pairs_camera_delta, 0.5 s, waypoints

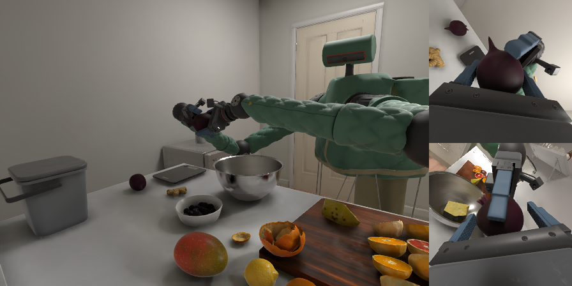R -37 -75 933, 54 32 -78, -39 -72 -57, 110. L -49 -74 947, -71 25 66, 23 -80 55, 85. Camera 1283, -5 -98 -20

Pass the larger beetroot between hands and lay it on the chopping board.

R: position x=+0 y=+0 z=+0 rotation rx=-0.1 ry=-0.1 rz=+0.4 grip=-12 | L: position x=+0 y=-1 z=+0 rotation rx=-0.3 ry=-0.1 rz=-0.2 grip=-6
